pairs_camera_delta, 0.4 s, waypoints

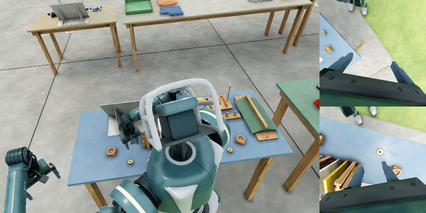R -160 224 1283, 6 71 70, -83 42 -36, 52. L -471 323 894, 5 72 69, -68 53 -50, 110. Base. Camera 1203, -5 -72 -69

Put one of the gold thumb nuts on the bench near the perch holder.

R: position x=-26 y=+100 z=+62 rotation rx=-0.2 ry=+1.1 rz=+1.6 | L: position x=+0 y=+0 z=+0
